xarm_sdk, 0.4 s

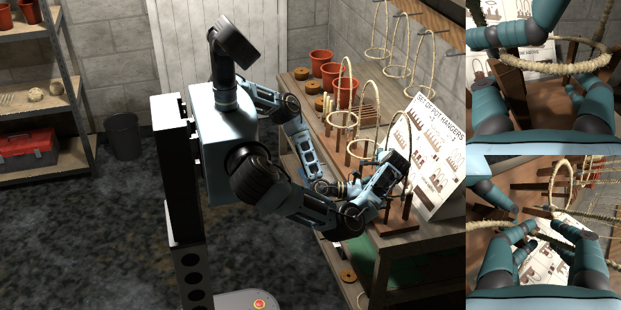R 589 92 912, 27 76 -59, 20 56 81, 20, tips 19 -18 131, 19 18 131, -19 18 131, -19 -18 131. L 578 34 829, 96 -26 -9, -27 -96 -2, 75, tips 19 46 131, 19 -45 131, -19 -45 131, -19 46 131. Base. Camera -98 -1105 1931, 11 80 -59, 98 -19 -7
right.set_servo_cartesian([589.3, 92.0, 911.7, 126.3, -0.1, 160.5])
right.set_gripper_position(152)
right.move_thumb(19.0, -18.1, 131.4)
right.move_index(18.6, 18.0, 130.8)
right.move_middle(-18.6, 17.9, 130.7)
right.move_ring(-18.6, -17.5, 130.7)
left.set_servo_cartesian([577.8, 34.5, 828.8, -167.1, -84.8, -28.3])
left.set_gripper_position(568)
left.move_thumb(18.8, 45.8, 131.4)
left.move_index(18.6, -45.0, 131.1)
left.move_middle(-18.6, -45.5, 131.1)
left.move_ring(-18.6, 45.5, 131.0)
base.move(0.0, 0.0, 0.0)

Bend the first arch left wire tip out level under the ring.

right.set_servo_cartesian([592.4, 100.0, 910.2, 126.3, -0.1, 160.5])
right.set_gripper_position(154)
right.move_thumb(18.9, -18.0, 131.6)
right.move_index(18.6, 18.4, 130.9)
right.move_middle(-18.6, 18.3, 130.9)
right.move_ring(-18.6, -17.9, 130.8)
left.set_servo_cartesian([572.1, 30.6, 823.8, -181.7, -84.8, -20.5])
left.set_gripper_position(656)
left.move_thumb(18.8, 50.8, 131.4)
left.move_index(18.6, -51.0, 131.1)
left.move_middle(-18.6, -50.5, 131.1)
left.move_ring(-18.6, 50.5, 131.0)
